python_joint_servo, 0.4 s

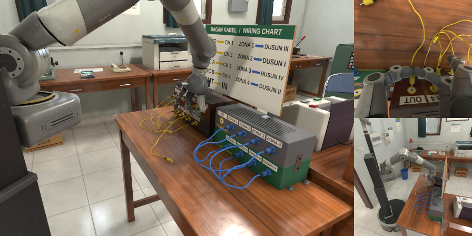R joints 58 54 40 88 -47 63 -80, 588 -282 126, 1 15 -99, 63 77 12, 0, tips 0 -13 157, 30 94 176, 0 9 160, -30 94 177. Torso joints 782. Base. Camera -349 -600 494, 86 36 -37, 39 -92 0
arm.servo_j([1.016, 0.944, 0.696, 1.533, -0.818, 1.103, -1.388])
arm.gripper.move(0.000)
arm.move_thumb(0.000, -0.013, 0.157)
arm.move_index(0.030, 0.094, 0.176)
arm.move_middle(0.000, 0.009, 0.160)
arm.move_ring(-0.030, 0.094, 0.177)
torso.move(0.782)
base.move(0.000, 0.000, 0.000)

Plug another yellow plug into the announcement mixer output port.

arm.servo_j([0.983, 1.005, 0.681, 1.412, -0.830, 1.219, -1.486])
arm.move_thumb(0.000, -0.010, 0.155)
arm.move_middle(0.000, 0.004, 0.157)
